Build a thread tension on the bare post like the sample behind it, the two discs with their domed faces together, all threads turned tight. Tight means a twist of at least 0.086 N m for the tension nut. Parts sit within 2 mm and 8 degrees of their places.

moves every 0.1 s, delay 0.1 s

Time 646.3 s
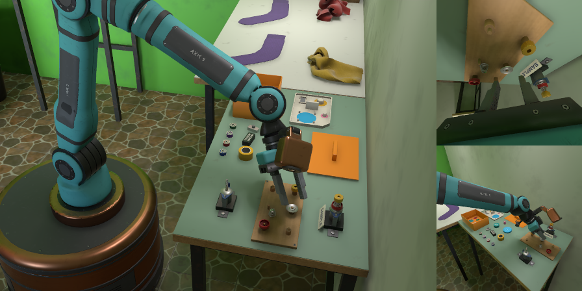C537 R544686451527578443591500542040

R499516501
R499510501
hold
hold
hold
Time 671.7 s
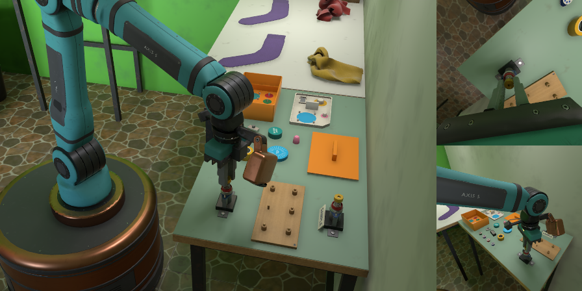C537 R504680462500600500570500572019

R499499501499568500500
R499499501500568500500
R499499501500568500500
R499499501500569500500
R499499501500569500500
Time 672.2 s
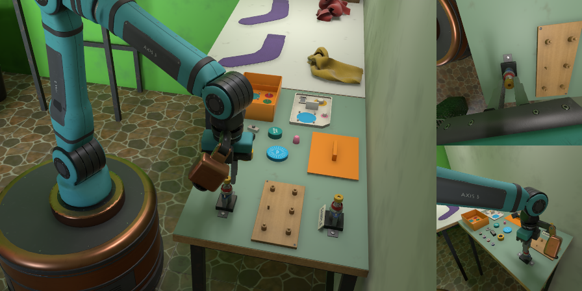C537 R504680462500600500597500478019

R499499501500569500500
R499499501500568500500
R499499501500568500500
R499499501500568500500
R499499501500569500500
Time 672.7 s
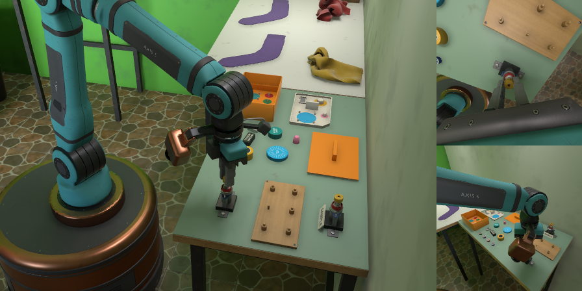C537 R504680462500600500531500405019

R499499501501565500500
R499499501501546500500
hold
hold
hold
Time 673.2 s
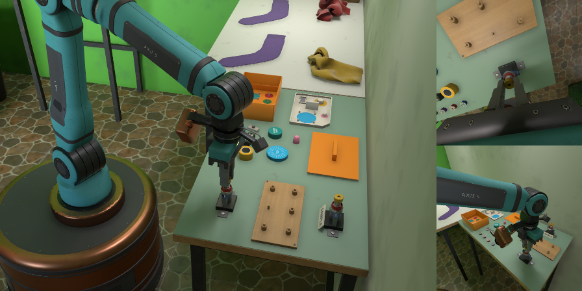C537 R504680462500600500461500408019

hold
R499499501500500500508
hold
hold
hold
R500499501500487500500
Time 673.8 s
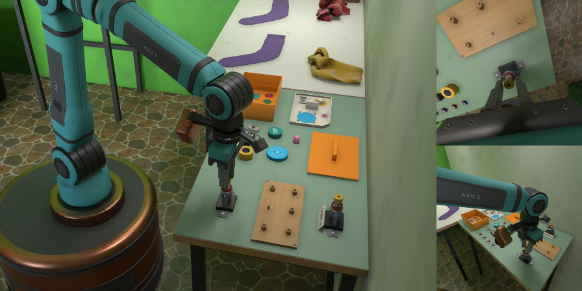C537 R504680462500600500461500408027

R500499501499466500500
R500499501499445500500
R499498501500435500500
R499498501500432500500
R499498501500432500500
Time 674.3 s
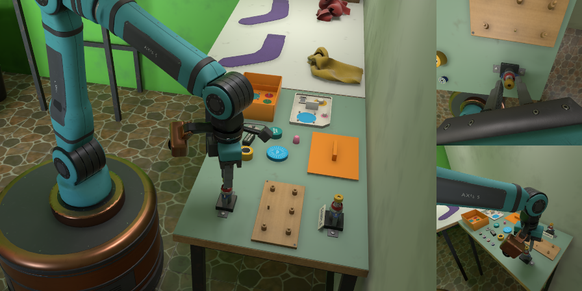C537 R504680462500600500522500402027

R499499501499431500500
R499498502499431500500
R499499501500431500500
R499498501500432500500
R499499501500432500500
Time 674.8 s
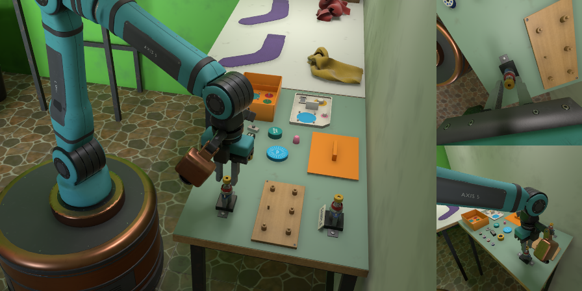C537 R504680462500600500595500469027

R500498501499432500500
R500499501500432500500
R500499501500432500500
R499499501500431500500
R499498501500431499500
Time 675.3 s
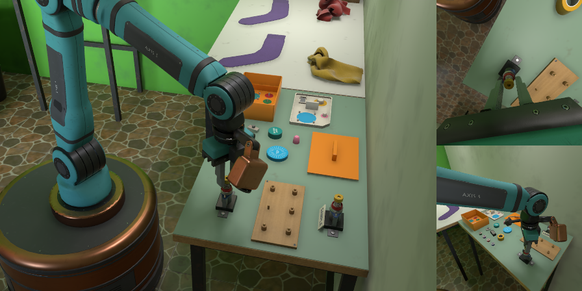C537 R504680462499600500576500565027

R499498501500431499500
R499498501500432500500
R499499501500432500500
R499499501500432500500
R499499501500432500500
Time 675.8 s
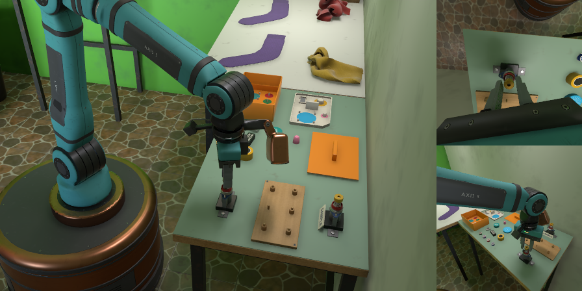C537 R504680462500600500483500599027

R499498501500432500500
R499498501500432500500
R499498501500431500500
R499499501500431501500
R500499501500431501500
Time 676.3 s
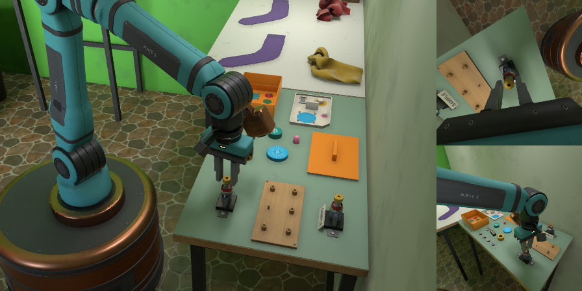C537 R504680462501600500407501536027

R500499501500432501500
R500499501500432500500
R499498501500444500500
R499498501500466500500
hold
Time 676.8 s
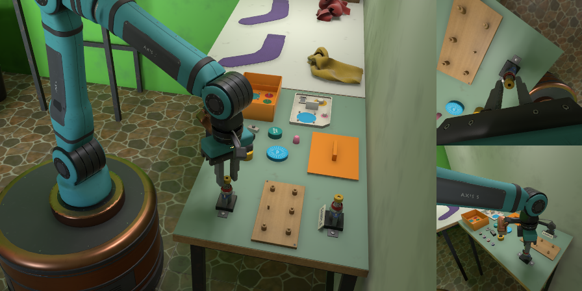C537 R504680462501600500417500444027

hold
R499499501500500500490
hold
hold
hold
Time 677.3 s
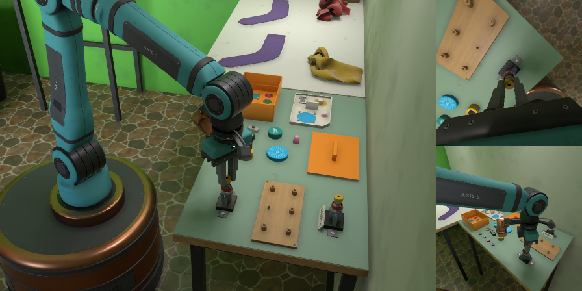C537 R504680462500600500420500440019

R499499501500512500500
R499499501500534500497
R499499501500555500500
R499499501500566500500
R499499501500568500500
R499499501500568500500
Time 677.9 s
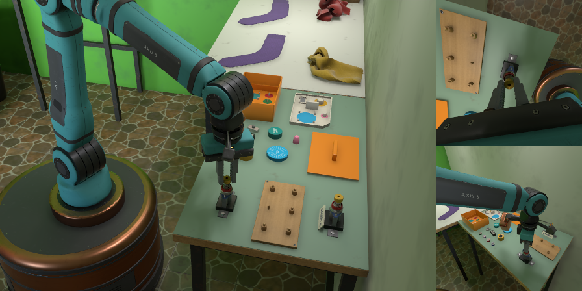C537 R504680462500600500401500487019

R499499501500569500500
R499499501500569499500
R499499501500569499500
R499499501500568500500
R499499501500568500500
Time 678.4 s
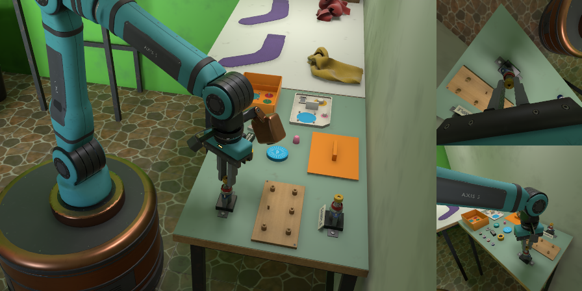C537 R504680462500600500438500579019

R499499501499568500500
R499499501499569500500
R499499501499569500500
R499499501500568500500
R499499501500568500500
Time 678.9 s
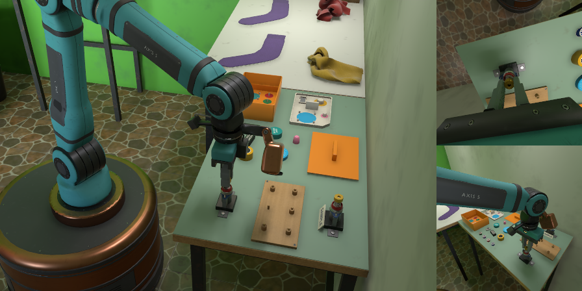C537 R504680462500600500535500593019

R499499501500568500500
R499499501499569500500
R499499501499568500500
R499499501500568500500
R499499501500568500500
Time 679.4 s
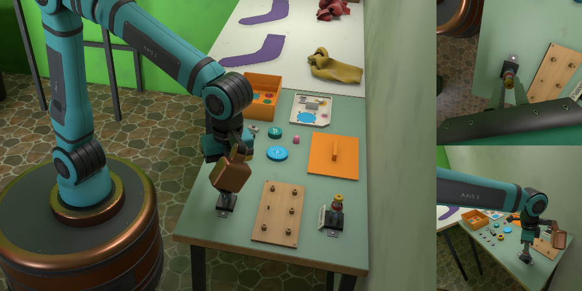C537 R504680462500600500598500518019

R499499501500569500500
R499499501500569500500
R499499501500569500500
R499499501501568500500
R499499501501568500500
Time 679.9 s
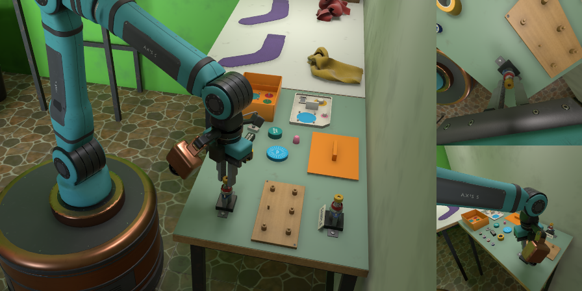C537 R504680462501600500566499425019

R499499501501568500500
R499499501500569500500
R499499501500556500500
R499499501500534500500
hold
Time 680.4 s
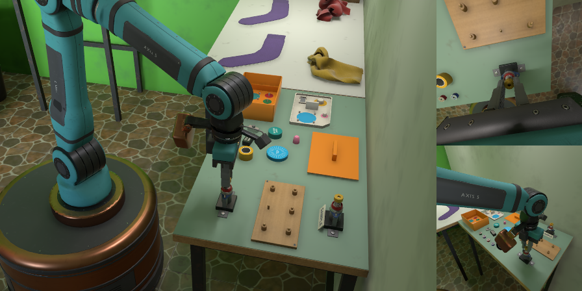C537 R504680462500600500472500404019

R499499501500503500500
hold
hold
hold
R499499501500500500508
hold
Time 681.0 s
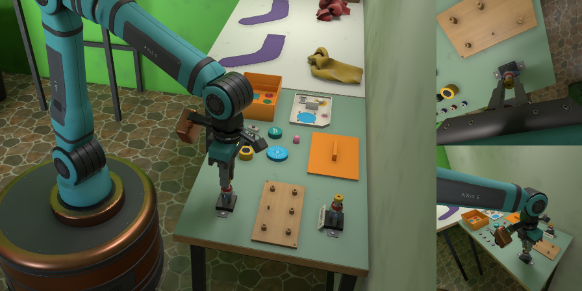C537 R504680462500600500461500408019

hold
hold
R500498501500487500500
R500498501500465500500
R500498501500445500500
R499499501500435500500
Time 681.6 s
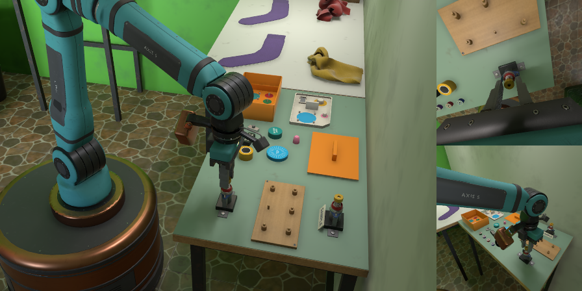C537 R504680462500600500474500403027

R499499501500432500500
R499499501500432500500
R499498501499431500500
R499498501499432500500
R499498502499431500500
